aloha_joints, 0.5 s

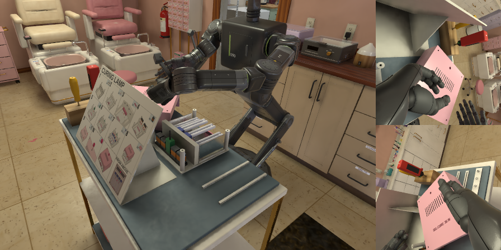R joints 44 6 -50 130 -19 -111 153, 485 -29 199, 85 50 -17, 37 -79 -49, 30, tips 55 104 74, 27 143 96, 4 153 102, -18 145 97, -40 124 84. L joints 89 25 -72 44 132 -80 43, 611 77 208, -53 -83 -16, -69 32 65, 17, tips 24 -36 124, 24 -70 127, 7 -65 127, -10 -40 68, -21 -39 60. Torso joints 240. Base. Camera 1056 844 577, -52 -67 -53, -80 60 2
[1.555, 0.442, -1.262, 0.764, 2.297, -1.390, 0.756, 0.17, 0.024, -0.036, 0.124, 0.024, -0.070, 0.127, 0.007, -0.065, 0.127, -0.010, -0.040, 0.068, -0.021, -0.039, 0.060, 0.769, 0.112, -0.866, 2.278, -0.334, -1.940, 2.666, 0.31, 0.055, 0.104, 0.074, 0.027, 0.143, 0.096, 0.004, 0.153, 0.102, -0.018, 0.145, 0.097, -0.040, 0.124, 0.084, 0.240, 0.000, 0.000, 0.000]

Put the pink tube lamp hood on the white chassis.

[1.555, 0.443, -1.263, 0.767, 2.297, -1.388, 0.757, 0.29, 0.059, -0.102, 0.075, 0.027, -0.143, 0.097, 0.005, -0.147, 0.108, -0.017, -0.139, 0.103, -0.041, -0.119, 0.089, 0.769, 0.112, -0.866, 2.278, -0.334, -1.940, 2.666, 0.31, 0.055, 0.104, 0.074, 0.027, 0.143, 0.097, 0.004, 0.154, 0.102, -0.018, 0.144, 0.098, -0.040, 0.125, 0.083, 0.240, 0.000, 0.000, 0.000]
